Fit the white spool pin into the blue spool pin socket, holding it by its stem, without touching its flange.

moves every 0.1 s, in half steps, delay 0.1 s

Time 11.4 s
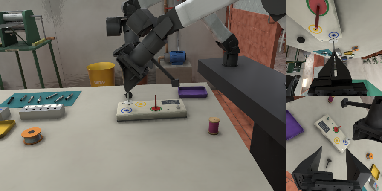C523 R499561460508577437432458440075 L484569431427567516480501402004

L494510498498498499500
L489516498498496496500
L487518500498494496500
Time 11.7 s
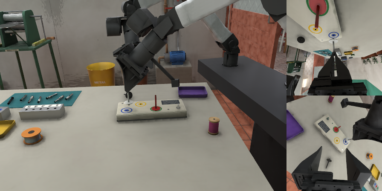C523 R499561460508577437432458440075 L484570431427567515480501402004

L490518499498494496500
L491514495498494499500
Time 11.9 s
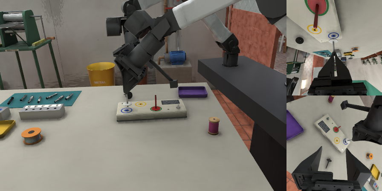C523 R499561460508577437432458440075 L482572432428568514482501402004

L491510498498496499500
hold
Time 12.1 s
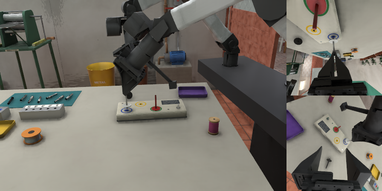C523 R499561460508577437432458440075 L482573431428569512483500401004

hold
hold
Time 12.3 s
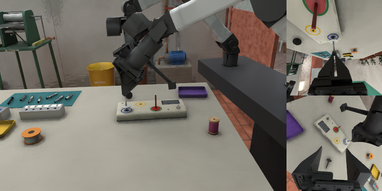C523 R499561460508577437432458440075 L481573431428569512483500401004

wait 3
L501512498
L501518498498500496500
L501522493
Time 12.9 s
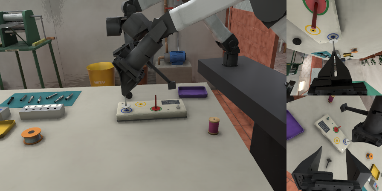C523 R499561460508577437432458440075 L482573432428568512483500401004

L504522498498500496500
L503522500498500496500
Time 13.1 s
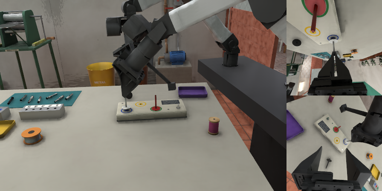C523 R499561460508577437432458440075 L481574431429569512483500401004

L503526497
L504526495
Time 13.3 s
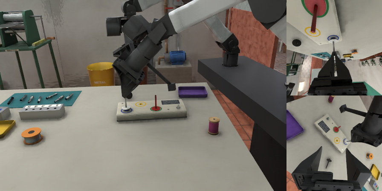C523 R499561460508577437432458440075 L481575432429569512483500401004

hold
hold
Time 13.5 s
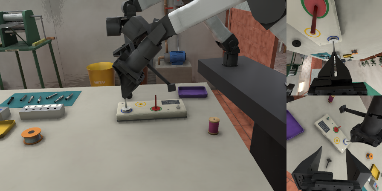C523 R499561460508577437432458440075 L481575432429569512483500401004

L504522495497500495500
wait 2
L511532494495500493500
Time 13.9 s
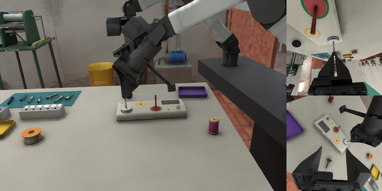C523 R499561460508577437432458440075 L481575432429570512483500401004

L518544489495500490500
L523556483494500489500
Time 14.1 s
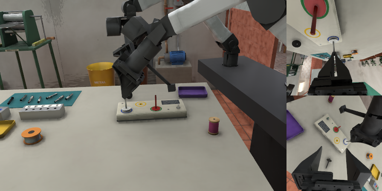C523 R499561460508577437432458440075 L481575431429569512483500401004

L530566486492500485500
L535576480490500481500
